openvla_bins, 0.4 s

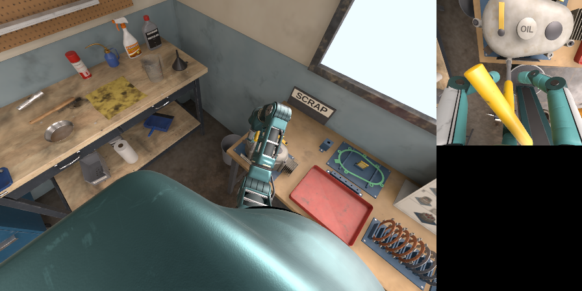R 172 -41 806, 0 51 86, 30 82 -49, 34, tips 0 -27 152, 21 12 151, -22 12 151. Base. Camera 900, 0 -52 -86

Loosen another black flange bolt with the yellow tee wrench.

123 115 110 126 128 128 64 128 129 129 128 128 128 128 128 128 128 128 128
